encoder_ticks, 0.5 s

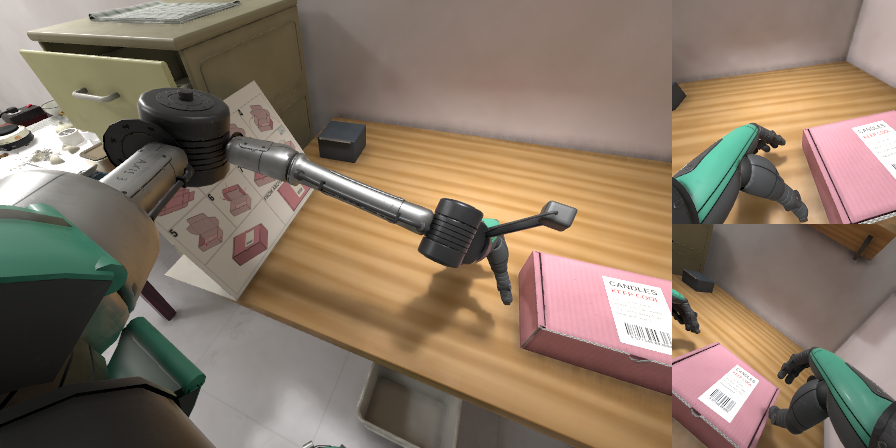R joints 17 55 2 118 68 -61 3, 519 -263 192, 23 25 -94, 88 36 31, 40, tips 15 19 124, 23 75 126, 6 74 125, -10 40 66, -21 39 60. L joints 92 41 -105 118 33 -60 126, 502 10 90, 12 -50 -86, -95 -31 4, 91, tips 15 7 124, 20 -97 127, 4 -101 126, -13 -101 122, -28 -100 104. Torso joints 249. Base. Head 35 39. Camera 122 48 505, 56 44 -70, 57 -82 -7
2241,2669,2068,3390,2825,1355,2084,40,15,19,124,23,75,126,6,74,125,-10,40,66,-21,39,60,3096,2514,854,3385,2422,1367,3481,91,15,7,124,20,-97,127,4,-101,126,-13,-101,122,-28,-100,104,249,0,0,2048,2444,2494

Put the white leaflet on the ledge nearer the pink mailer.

2240,2669,2067,3390,2823,1355,2084,40,15,19,124,23,74,126,6,74,125,-10,41,66,-21,39,60,3202,2743,937,3536,2637,1262,3476,59,15,-7,124,21,-79,126,4,-78,126,-13,-78,122,-27,-87,109,250,0,0,2048,2443,2494
